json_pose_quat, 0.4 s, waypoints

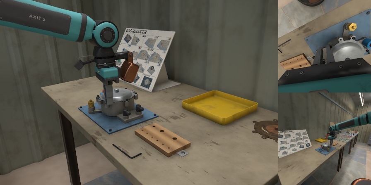R 628 -143 83, 0 0 -100, 31 95 0, 13. Base. Camera 194 -791 383, 62 70 -34, 74 -67 -5
{"arm": {"position": [0.628, -0.143, 0.083], "rotation": [0.001, 0.156, 0.988, -0.001], "gripper": 0.013}, "base": [0.000, 0.000, 0.000]}

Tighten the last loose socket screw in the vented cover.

{"arm": {"position": [0.619, -0.141, 0.083], "rotation": [0.000, 0.155, 0.988, 0.000]}}
